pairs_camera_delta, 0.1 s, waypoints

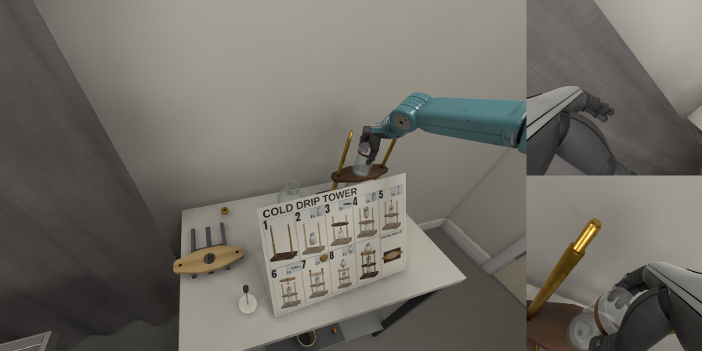R 334 -67 702, 0 75 67, 11 -66 74, 50, tips 16 14 124, 24 80 126, 6 79 125. L -398 -160 132, 0 75 67, 26 64 -72, 96, tips 15 12 123, 21 -106 124, 4 -106 125. Base. Head -15 42. Camera 653, 0 -74 -67

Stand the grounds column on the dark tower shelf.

R: position x=-1 y=+1 z=+1 grip=-12 thumb thumb_x=+0 thumb_y=-1 thumb_z=+0 | L: position x=+0 y=+1 z=+0 rotation rx=+0.1 ry=+0.0 rz=+0.1 | base forward=+0 left=+0 turn_left=+0.0 | head pan=+0.1 tilt=+0.0
